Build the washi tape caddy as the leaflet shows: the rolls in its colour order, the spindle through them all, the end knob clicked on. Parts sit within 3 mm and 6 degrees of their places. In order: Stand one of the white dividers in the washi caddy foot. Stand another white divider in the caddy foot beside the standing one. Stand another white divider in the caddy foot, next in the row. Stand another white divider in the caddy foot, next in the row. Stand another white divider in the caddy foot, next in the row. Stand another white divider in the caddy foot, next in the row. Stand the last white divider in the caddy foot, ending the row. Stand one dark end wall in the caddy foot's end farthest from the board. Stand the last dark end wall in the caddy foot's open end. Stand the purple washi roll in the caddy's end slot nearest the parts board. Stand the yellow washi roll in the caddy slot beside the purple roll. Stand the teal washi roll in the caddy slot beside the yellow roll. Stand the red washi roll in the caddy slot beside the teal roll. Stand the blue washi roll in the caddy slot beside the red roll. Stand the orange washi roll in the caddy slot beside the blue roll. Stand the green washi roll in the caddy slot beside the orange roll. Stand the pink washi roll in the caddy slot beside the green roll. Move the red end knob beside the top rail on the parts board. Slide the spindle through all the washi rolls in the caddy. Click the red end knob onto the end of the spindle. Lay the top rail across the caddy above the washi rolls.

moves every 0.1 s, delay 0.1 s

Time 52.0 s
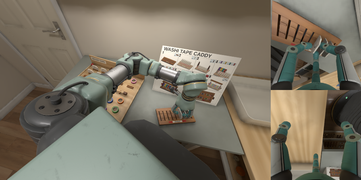C552 R632611207500600500425500566142t500418647i571541647m429541647e611550140 L562634318511599498543497590023t500520647i517490646m483491647e493578352 E542552

L492486504500499500500i499501500
L483475509500497500500
L467473520500493500500
L451481528500489501500
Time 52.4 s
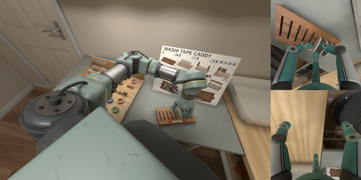C552 R632611207500600500425500566142t500418647i571541647m429541647e611550140 L560631319511599498542497591023t500520647i517490646m484491647e491576353 E542552

L440490535500486501500
L436495538500485501500
L434497539500485501500
L434498539500485501500
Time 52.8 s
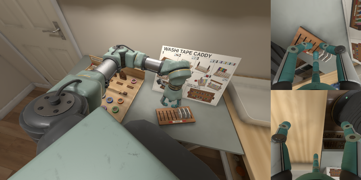C552 R632611207500600500425500566142t500418647i571541647m429541647e611550140 L544626329511599500530497595022t500520647i517490646m484491647e474573359 E542552

L434498539500485501500
L434499539500485501500
L434498539500485501500
L434499540500485501500
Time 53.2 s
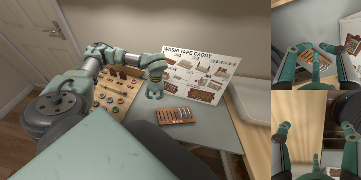C552 R633611207500600500425500566142t500418647i571541647m429541647e611550140 L523626341510599501514497599022t500520647i517490646m484491647e450571360 E542552

L434498540500486501500
L434499539500486501500
L434498539501485501500
L434498539501485501500
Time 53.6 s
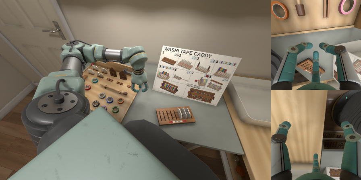C552 R633611207500600500425500566142t500418647i571541647m429541647e611550140 L503626354509600502498498600022t500520647i517490646m484491647e427566355 E542552

L434498540500485501500
L435498539500485501500
L435498539500485501500
L435498539501485501500
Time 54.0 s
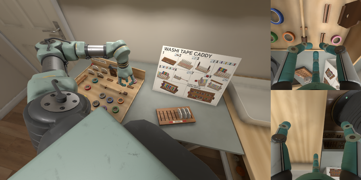C552 R633611207500600500425500566142t500418647i571541647m429541647e612550140 L482626367507600504481498598022t500520647i517490646m484491647e410560347 E542552

L434498539501485501500
L434498539501485501500
L434498539500485501500
L434498540500485501500
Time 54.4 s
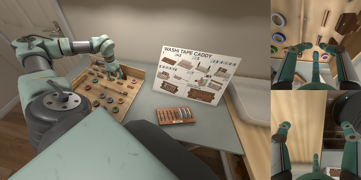C552 R633611207500600500425500566142t500418647i571541647m429541647e612550140 L461626379506600505465497594022t500520647i517490646m484491647e399554339 E542552

L435498540501485501500
L436500538501485501500
L443504533501487501500
L453508527501489501500
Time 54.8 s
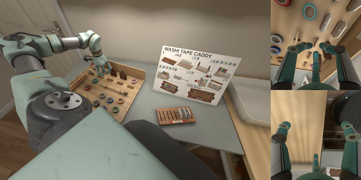C552 R633611207500600500425500566142t500418647i571541647m429541647e612550140 L440626392504600506450497586022t500520647i517490646m484491647e395551335 E542552

L469508517
hold
L494501503500499500500
hold
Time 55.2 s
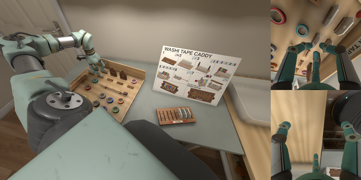C552 R633611207500600500425500566142t500418647i571541647m429541647e612550140 L428628399503600506442496581022t500520647i517490646m484491647e395551335 E542552

hold
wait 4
L501499498
hold
L501499498
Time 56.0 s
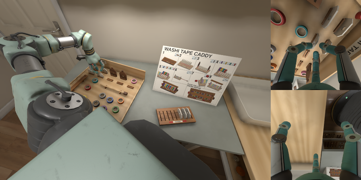C552 R633611207500600500425500566142t500418647i571541647m429541647e612550140 L428628400503600506442497581022t500520647i517490646m484491647e395551335 E542552

hold
hold
L500510498500499500500
L501520498
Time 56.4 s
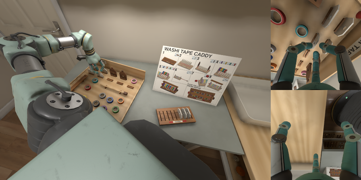C552 R633611207500600500425500566142t500418647i571541647m429541647e612550140 L428629399503600506442497581022t500520647i517490646m484491647e395551335 E542552

L501520498
hold
hold
hold
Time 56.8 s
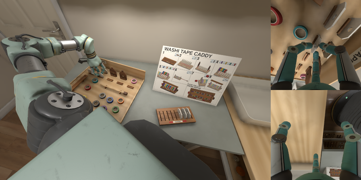C552 R633611207500600500425500566142t500418647i571541647m429541647e612550140 L429634399503600506441497581022t500520647i517490646m484491647e396553336 E542552

hold
Lt500496500i495503500m503502499
L500499499i493504499m503502500
Li493504498
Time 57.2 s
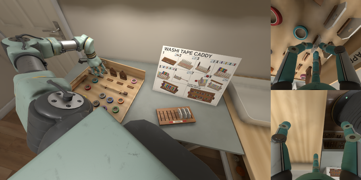C552 R633611207500600500425500566142t500418647i571541647m429541647e612550140 L429634399503600506441497581019t500518647i515491647m485491647e396553336 E542552

Li492505497
Li492505497
Li493504497
Lt500499500i492505496m501500499
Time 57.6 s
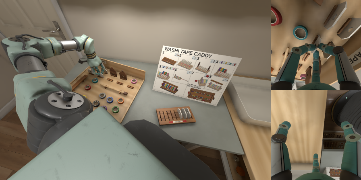C552 R633611207500600500425500566142t500418647i571541647m429541647e612550140 L429634399503600506441497581011t500516647i508496645m486493647e396553336 E542552

Lt500498500i491505495m502499499
Lt500497500i491505494m503498498
Lt500496499i490505494m504497498
Lt500496498m506497498
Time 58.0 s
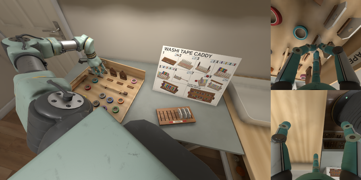C552 R633611207500600500425500566142t500418647i571541647m429541647e612550140 L429634399503600506441497581010t500516647i506496644m486493646e396553336 E542552

hold
hold
L503487497
L509477493501502500500
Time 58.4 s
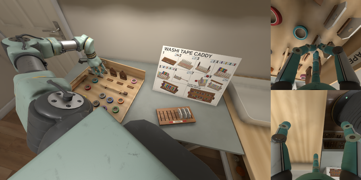C552 R633611207500600500425500566142t500418647i571541647m429541647e612550140 L429634399503600506441497581010t500515647i506496644m486492646e396553336 E542552

L525473483501506500500
L541478471501510500500
L554486463501513500500
L560492459501514501500
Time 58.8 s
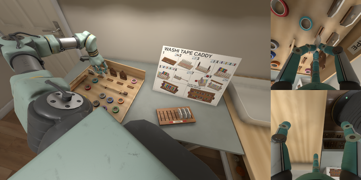C552 R633611207500600500425500566142t500418647i571541647m429541647e612550140 L437627394503600507447496585010t500515647i506496644m486492646e395551335 E542552

L563496458501515501500
L564497457501516500500
L563497457501516500500
L563497457501516500500
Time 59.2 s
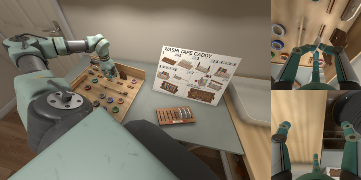C552 R633611207500600500425500566142t500418647i571541647m429541647e612550140 L457626381503600508462494592010t500515647i506496644m486492646e397553337 E542552

L563497458501515500500e530518524
L563497458501515500500
L563497458501515500500
L563497457501516500500
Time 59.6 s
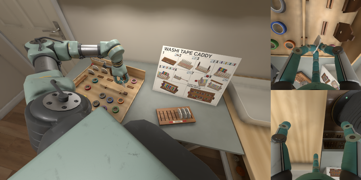C552 R633611207500600500425500566142t500418647i571541647m429541647e612550140 L478626368504600509478493597010t500515647i506496644m486492646e406559344 E542552

L562497457501516500500
L563497458501516500500
L562497458501515500500
L563497458501515500500
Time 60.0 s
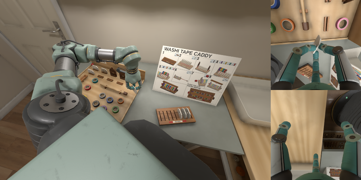C552 R633611207500600500425500566142t500418647i571541647m429541647e612550140 L498625354505599509495491600010t500515647i506496644m486492646e422566353 E542552

L562497457501515500500
L563497457501515500500
L562497457501515501500
L562497458501516501500
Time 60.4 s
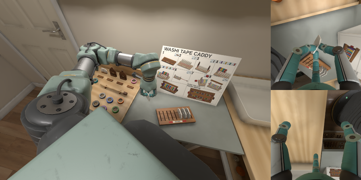C552 R633611207500600500425500566142t500418647i571541647m429541647e611550140 L519625341506599509512490599010t500515647i506496644m486492646e446571359 E542552

L562497458501516500500
L562497458501516500500
L562498458501515500500
L560500459501515500500
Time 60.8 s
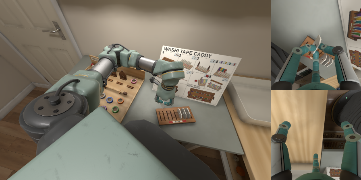C552 R633611207500600500425500566142t500418647i571541647m429541647e611550140 L539624328507599509529489595010t500515647i506496644m486492646e472572359 E542552

L551510465501513500500e560500482
L538518473501510499500e544501484
L522517484e525501490
hold
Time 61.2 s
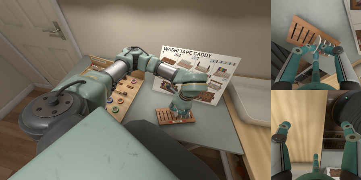C552 R632611207500600500425500566142t500418647i571541647m429541647e611550140 L555628317508599509542489590010t500515647i506496644m486492646e492572354 E542552

hold
hold
hold
hold
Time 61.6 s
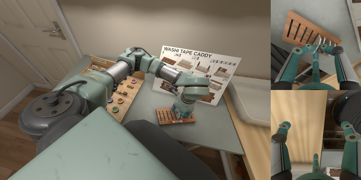C552 R632611207500600500425500566142t500418647i571541647m429541647e611550140 L557629316509599509543488590010t500515647i506496644m486492646e495572353 E542552

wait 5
L497499501
hold
hold
hold
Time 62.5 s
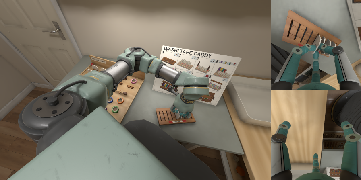C552 R632611207500600500425500566142t500418647i571541647m429541647e611550140 L556630316509599509543488590010t500515647i506496644m486492646e495572353 E542552

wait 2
L499500500501501501500
L499501501
L499502501
L499503500
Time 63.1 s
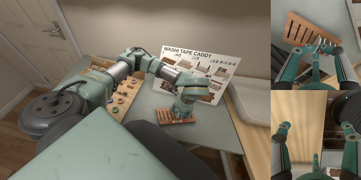C552 R632611207500600500425500566142t500418647i571541647m429541647e611550140 L556630317508599510544488589010t500515647i506496644m486492646e495572353 E542552

L499503500
L499503500
L499503500
L499503499
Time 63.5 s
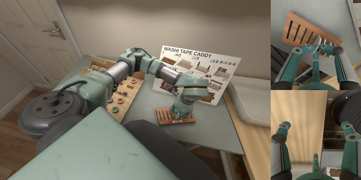C552 R632611207500600500425500566142t500418647i571541647m429541647e611550140 L556631317508599510544488589010t500515647i506496644m486492646e495573353 E542552

hold
L499501499499500499500
L498501500498500499500
L498502501496500499500
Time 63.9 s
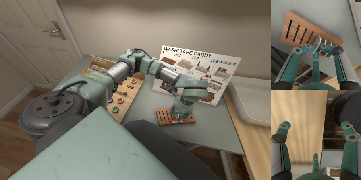C552 R632611207500600500425500566142t500418647i571541647m429541647e611550140 L556632316508599509544488589010t500515647i506496644m486492646e495573353 E542552

L498503502496500499500
L498503503496500499500
L498503502497500499500
L498502501
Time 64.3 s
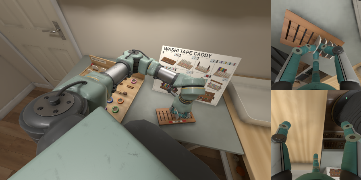C552 R632611207500600500425500566142t500418647i571541647m429541647e611550140 L556634317509599505544491590010t500515647i506496644m486492646e493575353 E542552

L498501500499500499500
hold
hold
hold
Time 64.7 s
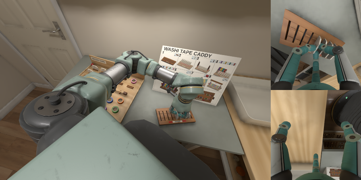C552 R632611207500600500425500566142t500418647i571541647m429541647e611550140 L556634317510599504544492590010t500515647i506496644m486492646e492576353 E542552

L499500500t500507500i505497500m497498500
Lt500507499m496497500
Lm495497500
L499499500t500502500i505497500
Lt500499500i506497500m500500501
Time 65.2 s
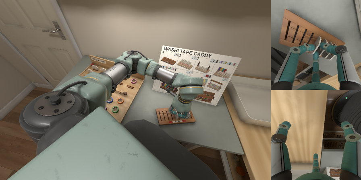C552 R632611207500600500425500566142t500418647i571541647m429541647e611550140 L556634317510599504544492590020t500521646i510493644m483490646e492577353 E542552

Lt500498501i507496502
Li505498502m502501500
Li503499502
Lt500499500
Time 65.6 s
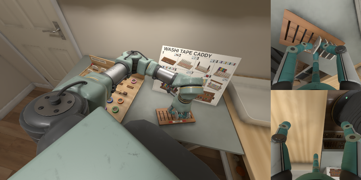C552 R632611207500600500425500566142t500418647i571541647m429541647e611550140 L556634317510599504544492590024t500520647i517490645m482490647e492577353 E542552

hold
hold
L493486503499499500500i498501500
L485475508499497500500
L469473519500494500500i499501500
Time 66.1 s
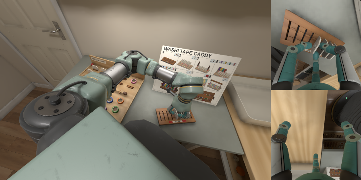C552 R632611207500600500425500566142t500418647i571541647m429541647e611550140 L556633318510599504543493590023t500519647i517490646m483490646e491576353 E542552

L454480528500491500500
L443489534500489500500
L438494537499487500500
L437497538499487500500
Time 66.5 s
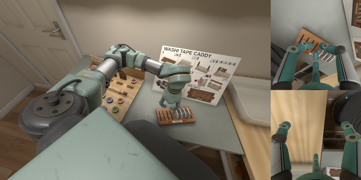C552 R632611207500600500425500566142t500418647i571541647m429541647e611550140 L542627326510599504534493594023t500519647i517491646m483490646e478572359 E542552

L436498538499487501500
L436498538499487501500
L437498538500487500500
L436499538500487500500
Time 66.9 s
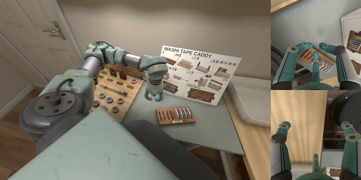C552 R633611207500600500425500566142t500418647i571541647m429541647e611550140 L522626338509600504520494598023t500519647i517491646m483490646e454570360 E542552

L437498538500487500500
L436498538499487501500
L437498538499487501500
L436499538499487500500
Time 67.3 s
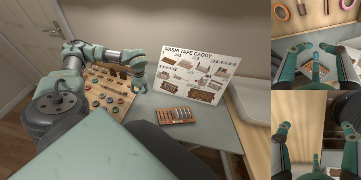C552 R633611207500600500425500566142t500418647i571541647m429541647e611550140 L502626351508600505506494600023t500519647i517491646m483490646e430566356 E542552

L437499538500487500500
L436498538500487500500
L437498538500487500500
L437498538500487500500
